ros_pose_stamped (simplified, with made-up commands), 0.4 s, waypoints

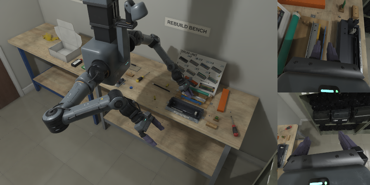R 484 -380 423, 77 0 -64, 0 -100 0, 94. L 507 372 62, 69 -11 -71, -16 -99 0, 25. Base. Camera 690 -1013 1316, -32 67 -67, 91 42 -2
right_pose: {position: {x: 0.4839, y: -0.3796, z: 0.4231}, orientation: {x: -0.906, y: -0.001, z: -0.424, w: 0.001}}
right_gripper: {position: 0.0940}
left_pose: {position: {x: 0.5069, y: 0.3719, z: 0.0621}, orientation: {x: 0.922, y: -0.073, z: 0.379, w: 0.031}}
left_gripper: {position: 0.0246}
base: {forward: 0.0000, left: 0.0000, turn_left: 0.000}

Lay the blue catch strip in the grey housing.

right_pose: {position: {x: 0.4840, y: -0.3796, z: 0.4229}, orientation: {x: -0.906, y: -0.001, z: -0.424, w: 0.000}}
left_pose: {position: {x: 0.5166, y: 0.3701, z: 0.0422}, orientation: {x: 0.922, y: -0.073, z: 0.379, w: 0.031}}
left_gripper: {position: 0.0186}
